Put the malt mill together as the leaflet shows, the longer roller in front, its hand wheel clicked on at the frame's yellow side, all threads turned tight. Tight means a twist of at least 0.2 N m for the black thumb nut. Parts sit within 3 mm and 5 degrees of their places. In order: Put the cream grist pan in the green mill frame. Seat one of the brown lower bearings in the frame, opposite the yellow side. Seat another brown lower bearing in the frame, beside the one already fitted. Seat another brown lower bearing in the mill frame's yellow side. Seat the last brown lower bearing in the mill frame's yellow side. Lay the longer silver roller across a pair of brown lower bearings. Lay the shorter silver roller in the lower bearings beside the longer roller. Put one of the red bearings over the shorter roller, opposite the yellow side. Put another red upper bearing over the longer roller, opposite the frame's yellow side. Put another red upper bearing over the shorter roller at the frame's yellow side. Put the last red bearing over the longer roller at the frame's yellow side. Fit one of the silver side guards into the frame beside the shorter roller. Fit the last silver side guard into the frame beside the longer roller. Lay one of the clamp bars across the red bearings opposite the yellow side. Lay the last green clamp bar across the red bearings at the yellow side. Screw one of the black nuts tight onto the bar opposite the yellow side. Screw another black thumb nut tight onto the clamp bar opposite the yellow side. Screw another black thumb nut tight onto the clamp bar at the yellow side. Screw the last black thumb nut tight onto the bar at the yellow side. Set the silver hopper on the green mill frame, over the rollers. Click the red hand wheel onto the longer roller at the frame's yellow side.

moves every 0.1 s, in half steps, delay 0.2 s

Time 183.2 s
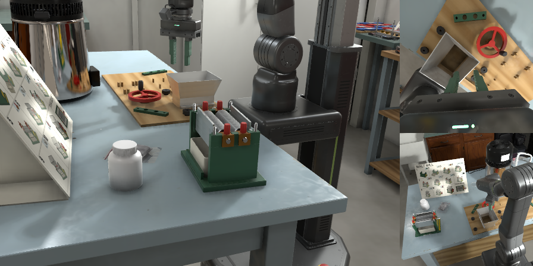C521 R487576589500600499408501540034e558461606

R464506607503518501500
R466508606503518501500
R466508606502518499500
R463508606500518500500
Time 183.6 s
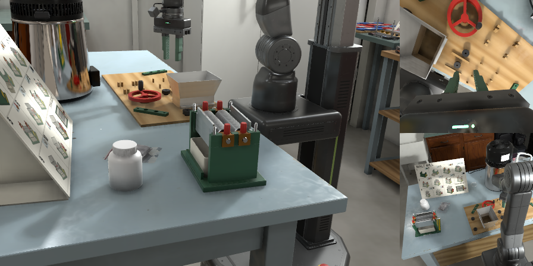C521 R479577612500600499415500553034e552461607

R464508607503518501500
R464508607503518501500
R464508607503518501500
R464510607503516501500
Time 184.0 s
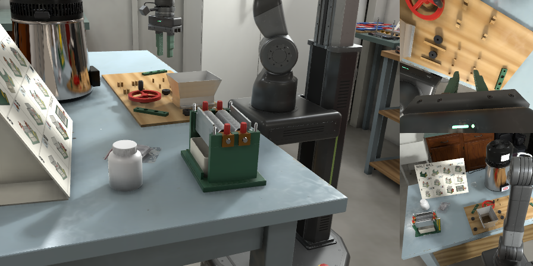C521 R472579635500600499423501564034e540463612

R467520604503514501500
R469532596502514499500
R474550576500512500500
R481558552501510502500
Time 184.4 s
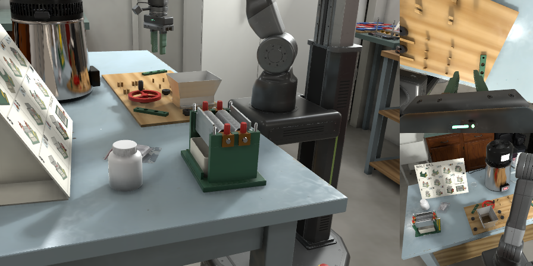C521 R465582658500600500432500573034e528467621

R490548526503508501500
R496532509
R500516500
R502504499
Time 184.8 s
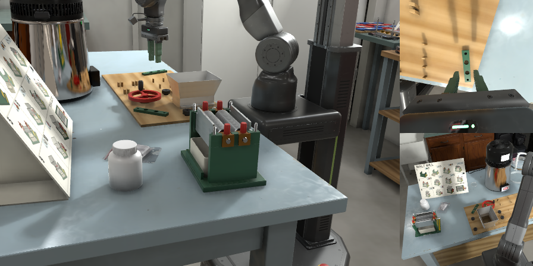C521 R461593671500600500438501578034e517474629

hold
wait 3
R501498497
R503498496
hold
